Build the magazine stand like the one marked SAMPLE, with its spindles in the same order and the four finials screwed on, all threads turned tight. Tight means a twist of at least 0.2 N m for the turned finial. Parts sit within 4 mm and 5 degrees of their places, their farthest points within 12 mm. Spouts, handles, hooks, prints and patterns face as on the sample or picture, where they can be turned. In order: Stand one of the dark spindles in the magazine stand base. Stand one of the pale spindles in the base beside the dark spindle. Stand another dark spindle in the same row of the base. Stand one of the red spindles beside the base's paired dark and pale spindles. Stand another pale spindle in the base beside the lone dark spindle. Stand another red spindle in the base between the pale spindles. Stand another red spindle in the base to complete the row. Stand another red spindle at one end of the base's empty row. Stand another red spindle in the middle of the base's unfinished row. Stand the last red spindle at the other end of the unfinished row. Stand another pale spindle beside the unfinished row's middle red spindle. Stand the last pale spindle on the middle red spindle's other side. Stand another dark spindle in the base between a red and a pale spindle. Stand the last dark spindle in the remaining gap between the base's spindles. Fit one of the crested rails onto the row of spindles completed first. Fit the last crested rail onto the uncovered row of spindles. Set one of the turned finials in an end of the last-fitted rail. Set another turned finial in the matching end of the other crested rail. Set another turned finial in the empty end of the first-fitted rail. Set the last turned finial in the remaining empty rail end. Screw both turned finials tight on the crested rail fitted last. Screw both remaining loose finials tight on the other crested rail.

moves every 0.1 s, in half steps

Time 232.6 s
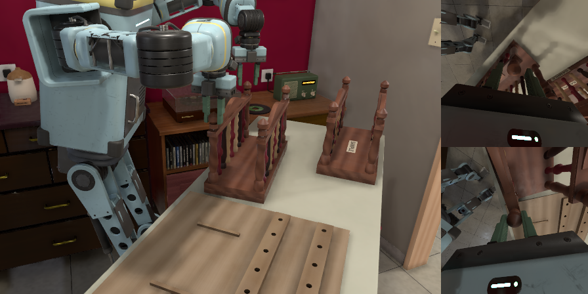C525 R495594487500600500593500463028e476535413 L525591573500600501598500519046e488514637

L500532500
L500518500500500500460
L500508500500500500460
L500502500500500500464
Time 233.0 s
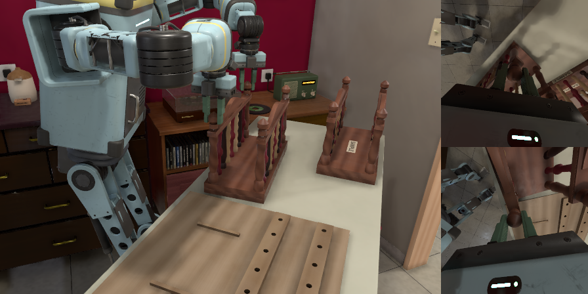C525 R495594487500600500593500463028e476535413 L524594573500600501598500519029e489516637

hold
R500504500500526500500 L502500500500524500500
R500504500500570500500 L502500500500568500500e499506504
R500504500500602500500 L502500500500602498500
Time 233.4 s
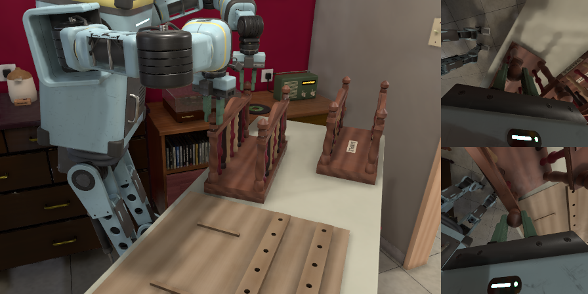C525 R495594487500600500576500435028e476535413 L524594573500600501599500487028e489517637

R500504500500614500500 L500502500500612500500e499510506
R502504500500616498500 L500502500500614500500
R502504500500618498500e502496502 L500502500500614500500
R502504500500618498500 L500502500500614500500e501510506
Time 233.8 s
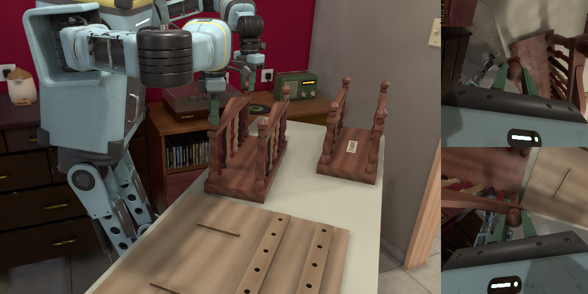C525 R495594487500600500503500400028e476535413 L525594572500600501556501417028e489520638

R502504500500616498500 L500502500500614500500
R502506500500616498500 L500502500500614500500
R502506500500616498500e500498502 L500502502500614500500e499510504
R502506500500616498500 L500502502500614500500
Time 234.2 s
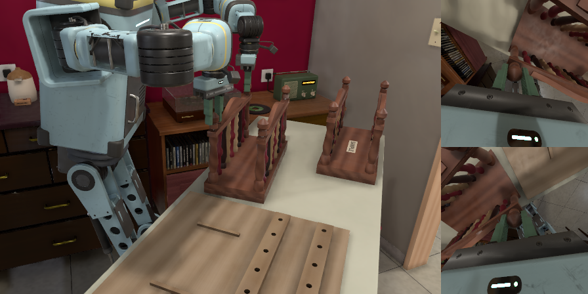C525 R495594487500600500436500423028e476535413 L525594572500600501487501401028e489522639

R502506500500616498500 L500502502500614500500
R502506500500616498500e500500500 L500502502500612500500e500508502
R502506500500618498500 L500502502502612500500
R502506500500618498500 L501504504502614500500
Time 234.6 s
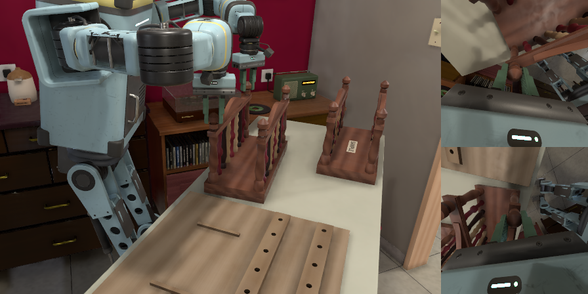C525 R495594487500600499400500507028e476534413 L524594572500600501412500452028e489524639

R502506500500616498500e500500500 L501504504500614500500e501508504
R502506500500616498500 L501504504502614500500
R500508500500616498500 L501504504502614500500
R500508500498616498500e500498500 L501504504502614500500e500508502
